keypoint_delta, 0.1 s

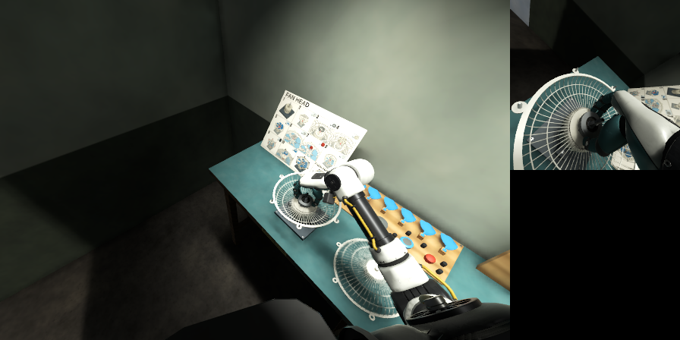R 181 607 440, 0 100 1, -76 -1 65, 45, tips 15 16 124, 24 76 126, 6 75 125, -10 43 56, -22 42 51. Base. Head -15 46. Camera 708, 0 72 69, 100 0 0

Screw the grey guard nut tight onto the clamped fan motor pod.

R499500500486498504517500494t501517497i499492499m500492498r500500500l501499501 B500500500 E500500
